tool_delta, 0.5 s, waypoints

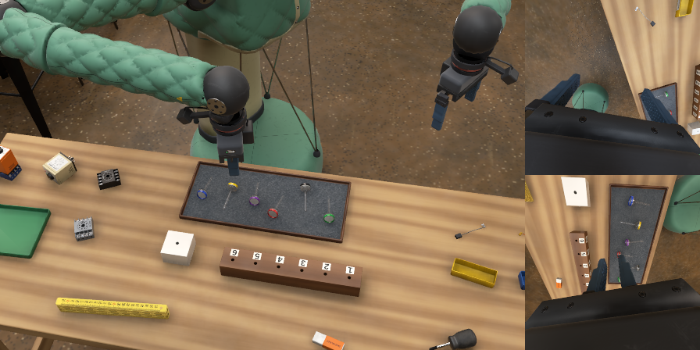R -92 949 807, 0 100 2, -6 -2 100, 22. L 377 931 933, 0 100 0, -72 0 -69, 110. Camera 1165, -3 77 63, 100 3 0

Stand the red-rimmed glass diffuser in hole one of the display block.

R421533624498496403500 L500499500500500500500
